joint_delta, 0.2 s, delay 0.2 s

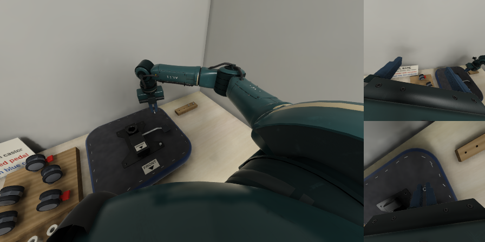R joints 80 32 -82 77 -104 88 -119, 566 -186 113, 10 -3 -99, -28 -96 0, 10. L joints 44 78 18 116 -88 87 11, 400 389 515, 88 -25 -41, -30 -95 -7, 110. Torso joints 340. Base. Head -34 46. Camera 96 -44 519, 58 -38 -72, -55 -83 0

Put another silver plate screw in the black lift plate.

R499413483486491483428491 E501500
